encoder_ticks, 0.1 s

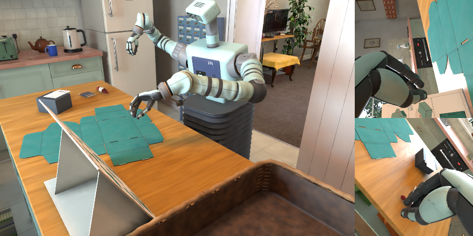R joints -50 80 102 132 139 -104 60, 295 -405 224, 0 0 -100, 100 0 0, 3, tips 13 31 105, 18 47 106, 4 47 105. L joints 79 56 -48 82 84 -42 -31, 729 170 143, 75 6 -66, -28 93 -23, 3, tips 13 -31 104, 18 -47 106, 4 -47 105. Torso joints 177. Base. Camera 1246 878 522, -65 -64 -41, -70 72 -1
1478,2959,3210,3548,3626,868,2735,3,13,31,105,18,47,106,4,47,105,2951,2689,1503,2975,3002,1567,1693,3,13,-31,104,18,-47,106,4,-47,105,177,0,0,2048

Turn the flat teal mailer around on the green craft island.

1477,2960,3211,3547,3627,867,2736,3,13,32,105,17,48,105,4,47,105,2905,2703,1531,2944,3160,1485,1808,3,13,-31,105,17,-47,106,4,-47,106,176,0,0,2048
